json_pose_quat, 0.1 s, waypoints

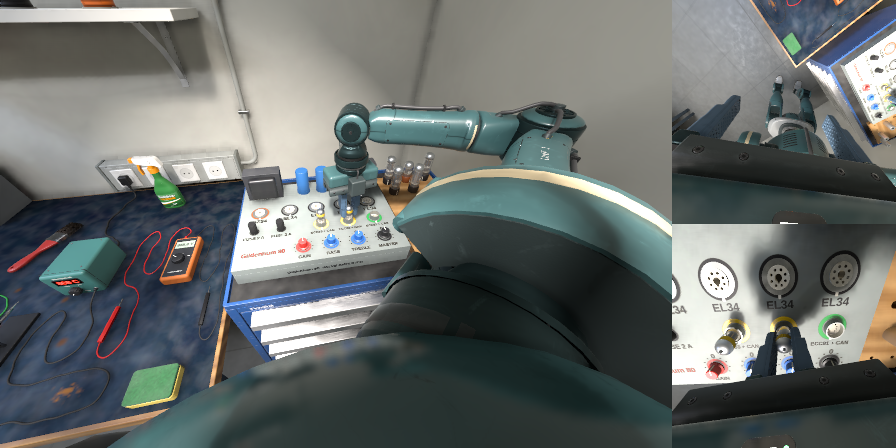R 332 -402 91, 0 0 -100, -48 -88 0, 19. L 359 143 490, 0 0 -100, 0 -100 0, 110. Base. Head -49 44. Camera 82 -62 457, 46 -54 -70, -76 -65 0
{"right": {"position": [0.332, -0.402, 0.091], "rotation": [0.002, 0.969, -0.249, 0.002], "gripper": 0.019}, "left": {"position": [0.359, 0.143, 0.490], "rotation": [0.001, 1.000, 0.001, 0.001], "gripper": 0.110}, "base": [0.000, 0.000, 0.000], "head": [-0.863, 0.775]}

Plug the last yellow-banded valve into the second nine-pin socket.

{"right": {"position": [0.332, -0.402, 0.085], "rotation": [0.002, 0.967, -0.256, 0.001], "gripper": 0.000}, "left": {"position": [0.360, 0.142, 0.491]}, "head": [-0.860, 0.774]}
